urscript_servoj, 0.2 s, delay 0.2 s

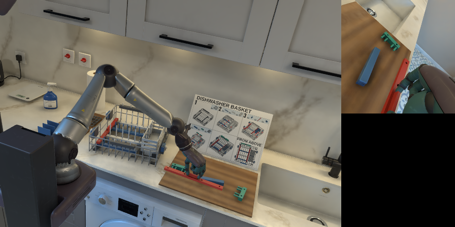R joints 2 58 -66 100 46 28 12, 373 -439 86, -7 0 -100, -2 -100 0, 21, tips 15 22 124, 15 71 125, 7 45 63, -10 42 56, -22 42 51. Torso joints 784. Base. Camera -634 -571 900, 85 23 -47, 33 -94 13
servoj([0.0319, 1.0043, -1.1434, 1.7380, 0.8066, 0.4861, 0.2132])
rq_move(199)
set_thumb([0.015, 0.022, 0.124])
set_index([0.015, 0.071, 0.125])
set_middle([0.007, 0.045, 0.063])
set_ring([-0.010, 0.042, 0.056])
set_little([-0.022, 0.042, 0.051])
set_torso([0.784])
set_base([0.000, 0.000, 0.0000])

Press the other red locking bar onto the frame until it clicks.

servoj([-0.1954, 1.0570, -1.4420, 1.6530, 0.6844, 0.8605, 0.5399])
rq_move(239)
set_thumb([0.016, 0.042, 0.119])
set_index([0.017, 0.052, 0.120])
set_middle([0.007, 0.045, 0.062])
set_little([-0.021, 0.042, 0.051])
set_base([0.000, 0.000, 0.0001])
